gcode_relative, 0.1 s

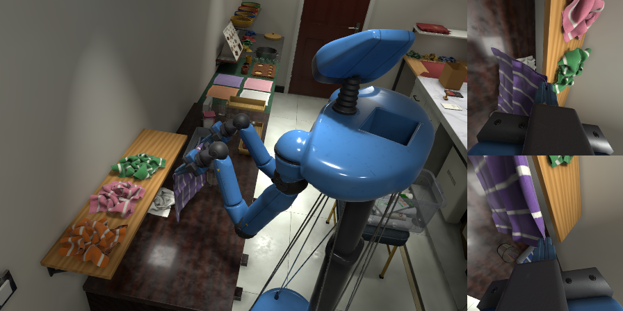R 616 -28 349, 72 18 -67, 65 15 74, 3. L 557 217 349, 72 19 -67, 65 15 74, 3. Base. Camera -229 1074 1247, 43 -70 -57, -82 -57 7

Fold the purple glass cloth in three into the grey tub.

T1 G91 G1 X3.3 Y0.0 Z5.0 A-0.1 B-0.3 C0.9 S5.8
T2 G91 G1 X-0.4 Y-0.4 Z5.4 A0.3 B-0.5 C0.9 S0.0
